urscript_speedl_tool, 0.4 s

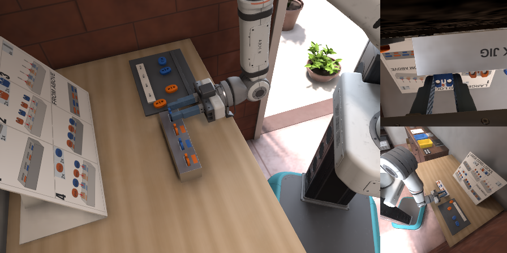R -73 598 537, -95 9 -30, 31 0 -95, 25. Base. Camera 664, -4 78 63, 100 5 0

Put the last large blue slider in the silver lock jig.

speedl(in_tool([0.020, 0.000, 0.001, 0.00, 0.00, 0.00]), a=5)
rq_move(221)
set_base([0.000, 0.000, 0.000])
